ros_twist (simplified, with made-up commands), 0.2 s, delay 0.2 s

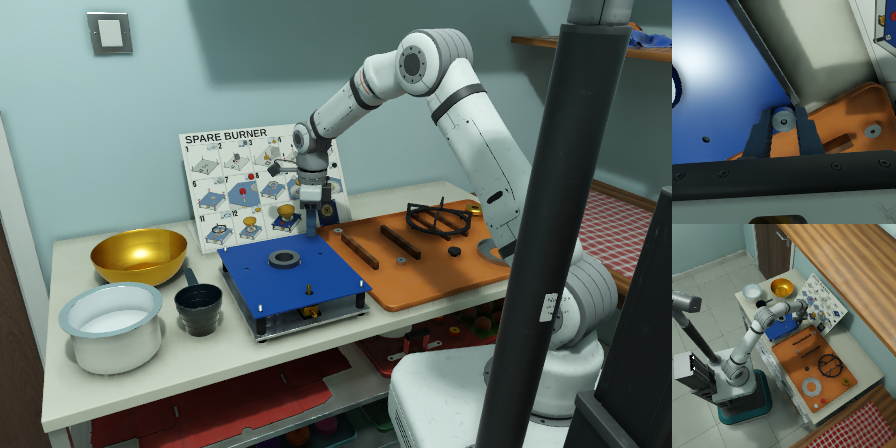R 590 279 80, -1 0 -100, 98 -20 -1, 23. Base. Camera -451 436 585, 89 -18 -42, -19 -98 3

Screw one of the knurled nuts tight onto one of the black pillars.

twist: {linear: {x: 0.001, y: 0.004, z: 0.000}, angular: {x: -0.03, y: 0.01, z: -0.65}}
gripper: {position: 0.015}
cmd_vel: {linear: {x: 0.000, y: 0.000}, angular: {z: 0.00}}
